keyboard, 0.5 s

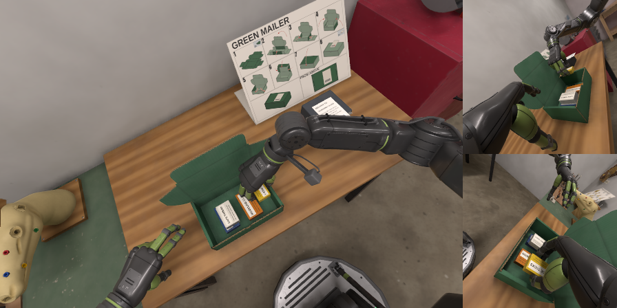R -27 621 202, 0 100 0, -88 0 -48, 33, tips 15 21 124, 24 69 126, 7 69 125, -10 43 55, -22 42 50. L -243 576 41, 21 87 45, -36 50 -79, 96, tips 15 12 123, 24 -105 125, 7 -106 125, -10 -41 66, -21 -40 60. Base. Camera 729, -15 88 46, 99 17 0

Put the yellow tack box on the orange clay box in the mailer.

R> a30 f54 s13 x14
